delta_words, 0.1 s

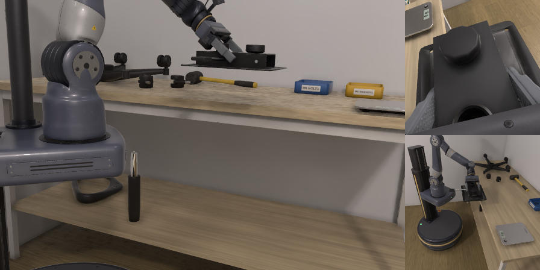R 96 18 1096, 69 65 -32, -43 0 -90, 90. Camera 956, 1 21 98, 100 -3 0

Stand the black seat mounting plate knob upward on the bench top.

R right 19 down 4 away 46 tipnear 1 cw 4 close 10
